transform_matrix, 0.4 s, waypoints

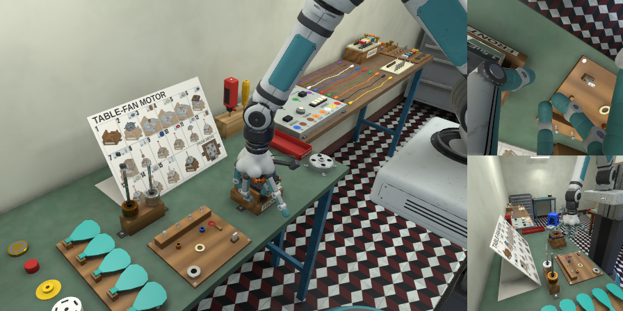R 459 203 112, 0 -1 -100, 42 91 -1, 26, tips 0 -32 147, 113 -37 129, 9 13 147, -9 13 147, -113 -36 129. Base. Camera 4 819 761, 54 -62 -57, -74 -68 4
matrix: -0.908 0.418 -0.003 0.459 0.418 0.908 -0.009 0.203 0.000 -0.009 -1.000 0.112; gripper: 0.026; thumb: 0.000 -0.032 0.147; index: 0.113 -0.037 0.129; middle: 0.009 0.013 0.147; ring: -0.009 0.013 0.147; little: -0.113 -0.036 0.129
base: 0.000 0.000 0.000

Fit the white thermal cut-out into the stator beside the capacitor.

matrix: -0.582 0.813 0.001 0.454 0.813 0.582 -0.003 0.243 -0.003 -0.001 -1.000 0.105; gripper: 0.015; thumb: 0.000 -0.017 0.145; index: 0.113 -0.036 0.130; middle: 0.007 0.010 0.145; ring: -0.007 0.009 0.145; little: -0.112 -0.036 0.130
